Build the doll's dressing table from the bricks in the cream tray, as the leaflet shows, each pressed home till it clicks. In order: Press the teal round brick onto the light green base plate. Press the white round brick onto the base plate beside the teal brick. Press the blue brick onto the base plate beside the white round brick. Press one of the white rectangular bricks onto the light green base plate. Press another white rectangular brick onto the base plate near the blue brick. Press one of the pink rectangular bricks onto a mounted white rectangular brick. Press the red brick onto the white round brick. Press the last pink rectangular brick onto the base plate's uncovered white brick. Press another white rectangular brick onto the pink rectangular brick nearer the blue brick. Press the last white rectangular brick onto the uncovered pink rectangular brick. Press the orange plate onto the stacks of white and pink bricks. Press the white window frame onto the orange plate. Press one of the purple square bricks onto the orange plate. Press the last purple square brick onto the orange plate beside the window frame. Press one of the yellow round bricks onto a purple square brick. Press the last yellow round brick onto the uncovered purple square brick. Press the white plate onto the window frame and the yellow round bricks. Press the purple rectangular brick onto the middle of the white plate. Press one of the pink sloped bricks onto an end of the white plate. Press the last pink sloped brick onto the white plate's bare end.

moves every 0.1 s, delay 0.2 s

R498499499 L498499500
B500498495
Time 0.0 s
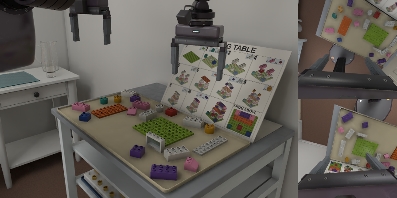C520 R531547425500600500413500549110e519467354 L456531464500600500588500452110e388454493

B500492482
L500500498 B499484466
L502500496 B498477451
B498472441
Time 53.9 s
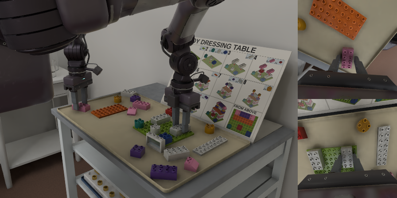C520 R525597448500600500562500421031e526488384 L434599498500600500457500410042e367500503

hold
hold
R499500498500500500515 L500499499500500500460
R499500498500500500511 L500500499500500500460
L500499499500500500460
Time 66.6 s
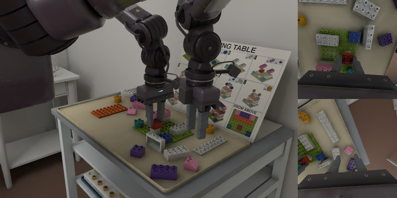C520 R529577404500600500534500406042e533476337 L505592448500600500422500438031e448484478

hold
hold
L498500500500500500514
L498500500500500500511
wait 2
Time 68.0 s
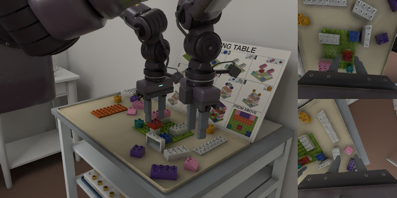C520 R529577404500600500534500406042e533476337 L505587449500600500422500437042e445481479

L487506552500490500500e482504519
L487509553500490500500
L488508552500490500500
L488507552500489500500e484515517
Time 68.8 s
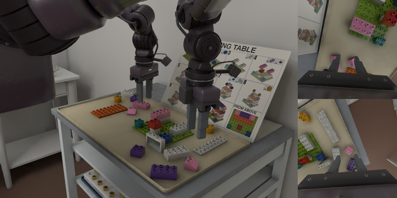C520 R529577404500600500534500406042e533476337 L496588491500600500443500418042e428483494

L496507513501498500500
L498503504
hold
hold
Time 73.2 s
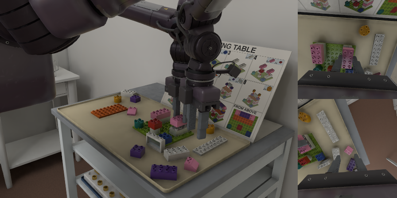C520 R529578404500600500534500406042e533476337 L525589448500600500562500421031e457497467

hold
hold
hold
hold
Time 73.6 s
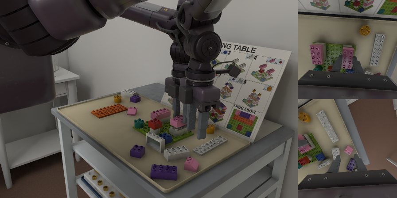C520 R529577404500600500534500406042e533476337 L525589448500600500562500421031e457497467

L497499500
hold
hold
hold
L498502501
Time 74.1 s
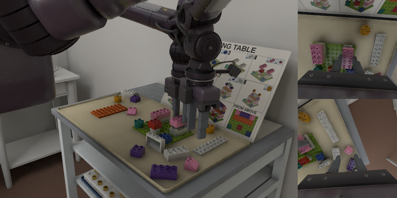C520 R529577404500600500534500406042e533476337 L525589448500600500562500421031e457497467

L498504501
L498504500
L498503500
L498502500
L498502500
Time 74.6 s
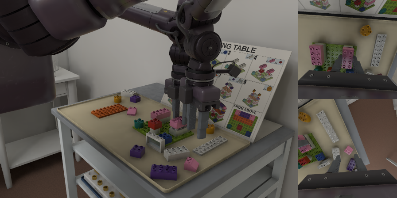C520 R529577404500600500534500406042e533476337 L525591449500600500562500421031e457498467

L498504500
L498505500
L498507500
L498509500
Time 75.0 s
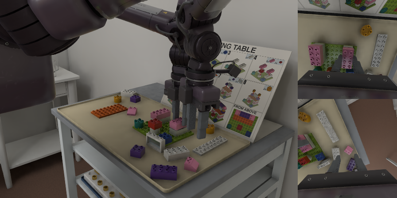C520 R529577404500600500534500406042e533476337 L525591449500600500562500421031e457498467

L498511500
L498513500
hold
hold
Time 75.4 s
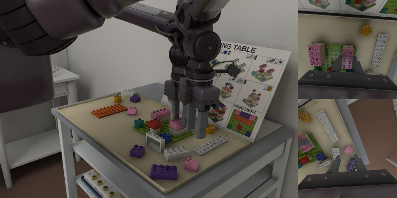C520 R529577404500600500534500406042e533476338 L525592449500600500562500422031e457499467

L498505500
L498501500
L498500500
hold
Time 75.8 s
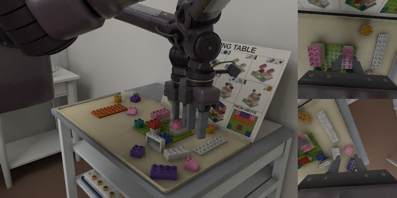C520 R529577404500600500534500406042e533476338 L525592449500600500562500421031e457499466

hold
hold
L498500500500500500515
L498500500500500500511
hold
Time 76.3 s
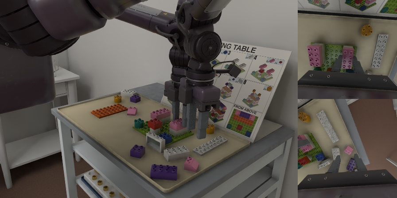C520 R529577404500600500534500406042e533476337 L525592449500600500562500421031e457499467

hold
hold
hold
R497501501 L498497500
R493507506 L498487500
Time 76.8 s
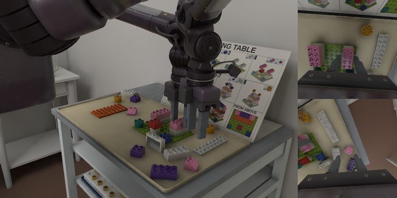C520 R529577404500600500534500406042e533476337 L525593449500600500562500421042e457499467

R488514512e505511518 L497476502
R482523519e507518527 L493467511500503500500
R479528522e506520533 L488466521500508500500e488473514
R481524520 L480480536500514500500e482476522
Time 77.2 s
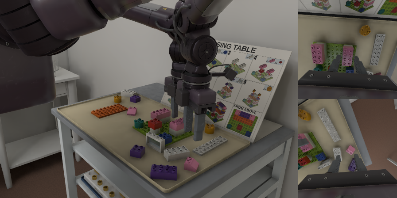C520 R527581407500600500534500406042e534478341 L525587449500600500562500421042e456496468

R486516514 L473498548500518501500
R493507507 L470506552500519500500
L471507552500519500500
R499499499 L471507551500520500500
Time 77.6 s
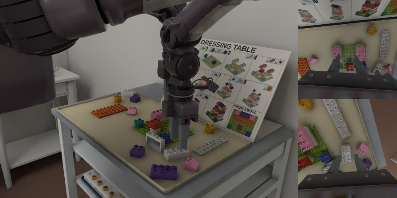C520 R519591415500600500534500406042e535484353 L517579464500600500545500411042e447487479

L471507551500520500500
L471507553500519500500
L471507553500519500500
L471506553501520500500
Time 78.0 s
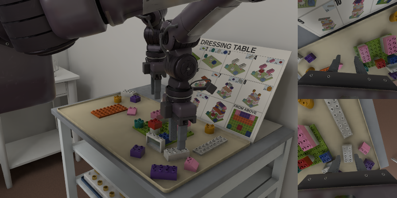C520 R519592415500600500534500406042e536485353 L505582487500600500517500401042e434486491

L472506552501520500500e483505511
L472507551500519500500e485509510
L472507551500519500500e486516510
L473506550501519500500
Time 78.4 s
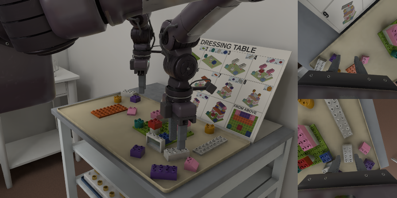C520 R519592415500600500534500406042e536485353 L492585510500600500487500401042e424486498

L474507545501518500500e495513504
L481507533501513500500e499512502
L488509520500508500500
L495505509500504500500
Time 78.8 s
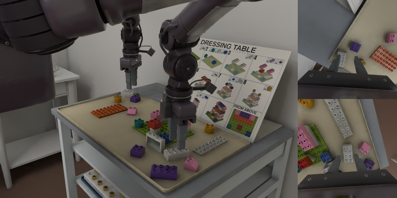C520 R519592416500600500534500406042e536485353 L481589532500600500460500408042e417491501

L498501501
hold
L499499498
hold
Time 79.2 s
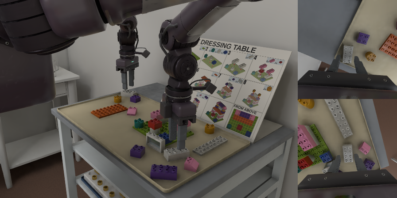C520 R519592416500600500534500406042e536485353 L478592538500600500453500412042e417493502

hold
R500500499 L500499498
L500500497
L500500497
R500499498
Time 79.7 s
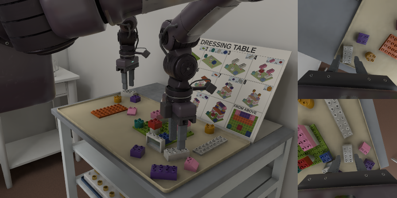C520 R519592415500600500534500406042e536485354 L478592538500600500453500412042e417493502

hold
hold
R500507499
R500515499
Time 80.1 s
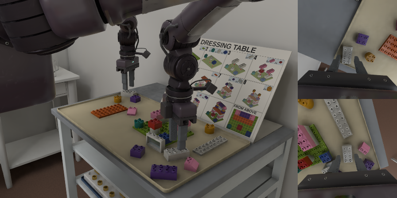C520 R519592415500600500534500406042e536485353 L478592537500600500453500412042e417493502

R500516498
R499513499
R499507499
hold
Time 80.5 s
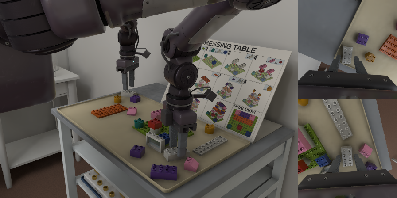C520 R519597415500600500534500406042e536488354 L478592537500600500453500412042e417493502

hold
R500499499500500500460
R500500499500500500460
R499500499500500500460
R499499499500500500463
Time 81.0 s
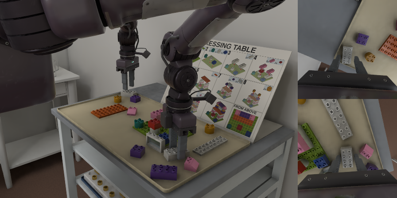C520 R519599415500600500534500406042e536489355 L478592537500600500453500412042e417493502

hold
hold
R500498499
R500490499
R499479500
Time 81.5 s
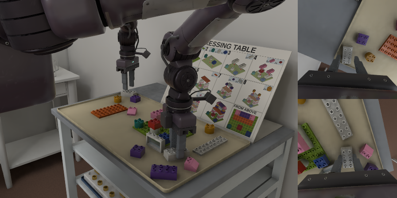C520 R519599415500600500534500406031e536489355 L478592537500600500453500412042e417493502

R499466500
R500458503500499500500e495478495
R503466519500494500500e494481512
R505480536500490500500e493489532
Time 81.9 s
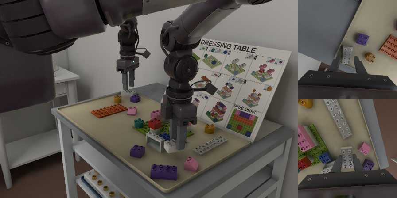C520 R519590415500600500534500406031e536484352 L478592537500600500453500412042e417493502

R507493547499487500500
R508500550500486500500
R508502547501487500500
R507502540501489500500
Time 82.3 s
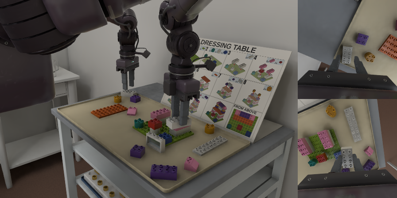C520 R522580429500600499546499411031e532479363 L478592537500600500453500412042e418493502

R505506527501492500500
R502510515501495499500
R501508506
R501504500
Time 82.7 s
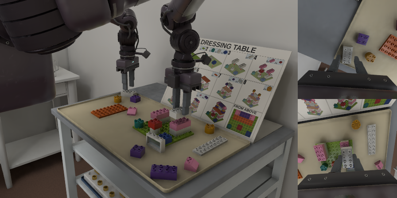C520 R525582447499600499560500420031e527481379 L478592537500600500453500412042e417493502

hold
hold
hold
R500502499 L499507499
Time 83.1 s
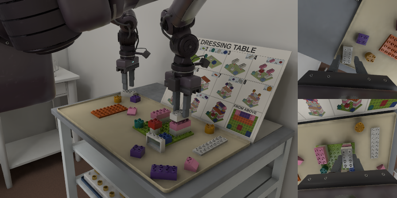C520 R525584449500600500562500421031e527482380 L478592537500600500453500412042e417493502

R500504499 L499514499e507516498
R500504499 L500515499e507518499
R500503499 L499513499
R500502499 L499507498
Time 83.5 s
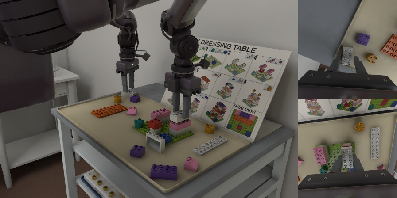C520 R525586449500600500562500421031e527483381 L478595537500600500453500412042e418496502

R500502498
R500503498500500500500
R500505499
R500507499
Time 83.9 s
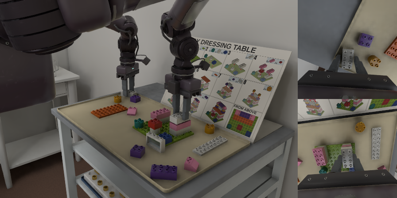C520 R525587449500600500562500421031e527484381 L478599538500600500453500412042e418499502

R500509498
R500510498
R500512498
hold
